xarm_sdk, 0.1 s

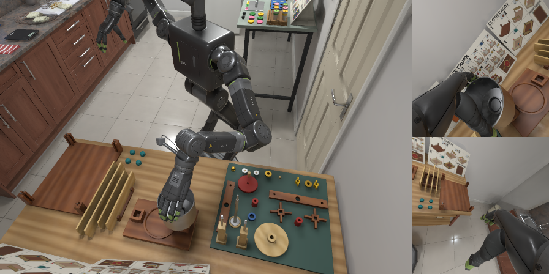R 272 -317 437, 0 0 -100, 100 0 0, 96, tips 15 -12 123, 21 106 124, 4 106 125, -13 107 122, -28 104 102. L 524 472 279, 0 0 -100, -95 -33 0, 96, tips 15 20 119, 22 -113 120, 5 -112 122, -12 -109 121, -28 -104 102. Base. Camera 696 861 1042, -42 -52 -74, -74 67 -4
right.set_servo_cartesian([272.1, -316.5, 437.1, -179.9, 0.0, 90.0])
right.set_gripper_position(850)
right.move_thumb(14.9, -12.0, 123.1)
right.move_index(21.1, 105.6, 124.2)
right.move_middle(4.0, 106.3, 125.3)
right.move_ring(-12.5, 106.7, 121.6)
right.move_little(-28.2, 104.4, 102.2)
left.set_servo_cartesian([524.1, 471.9, 279.2, 180.0, 0.1, -71.0])
left.set_gripper_position(850)
left.move_thumb(14.9, 19.6, 119.4)
left.move_index(22.1, -113.0, 120.1)
left.move_middle(4.6, -112.2, 122.2)
left.move_ring(-12.3, -108.7, 120.9)
left.move_little(-28.2, -104.1, 102.4)
base.move(0.0, 0.0, 0.0)

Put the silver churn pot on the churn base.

right.set_servo_cartesian([272.2, -317.0, 437.0, -179.9, 0.0, 90.0])
left.set_servo_cartesian([542.6, 431.4, 239.3, 180.0, 0.0, -72.6])
left.move_thumb(11.1, -1.5, 123.9)
left.move_index(20.2, -94.1, 125.5)
left.move_middle(4.7, -100.3, 124.4)
left.move_ring(-11.2, -101.3, 122.9)
base.move(-0.1, 0.1, 0.0)
